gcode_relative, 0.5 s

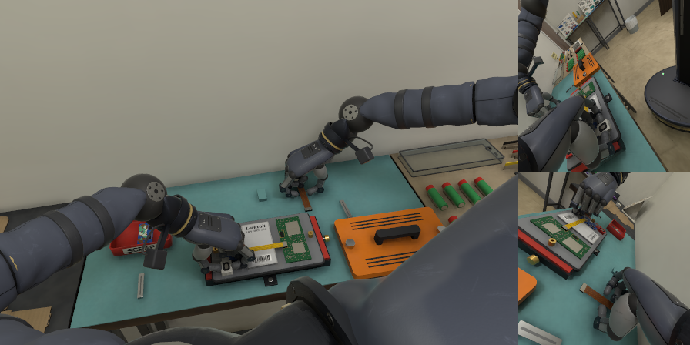R 579 -91 -3, 1 6 -100, 20 98 6, 10, tips 17 29 107, 18 64 108, 6 43 74, -10 40 66, -21 39 60. L 444 130 18, 1 -1 -100, 24 97 -1, 8, tips 19 -31 106, 19 -62 107, 6 -45 63, -10 -43 56, -22 -41 51. Base. Camera 19 194 608, 72 -24 -65, -37 -93 -6

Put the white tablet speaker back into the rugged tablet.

T1 G91 G1 X0.0 Y0.0 Z0.0 A0.0 B0.0 C0.0 S9.8
T1 M100 (thumb) -0.2 0.6 -1.0
T2 G91 G1 X0.0 Y0.1 Z15.8 A0.0 B0.0 C0.0 S0.0
